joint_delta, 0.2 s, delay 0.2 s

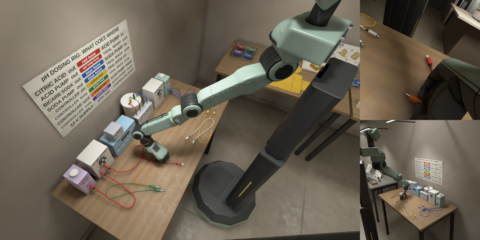R joints -47 50 11 16 -92 -140, 395 379 858, 7 -14 -99, -99 -10 -5, 1, tips 23 38 127, 25 63 129, 8 52 87, -13 48 77. Torso joints 807. Base. Camera -62 767 1976, 40 -48 -78, -74 -67 3

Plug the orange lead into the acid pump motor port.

R502488525504481500499t501510496i502491495m500500494r500500495 B500500500
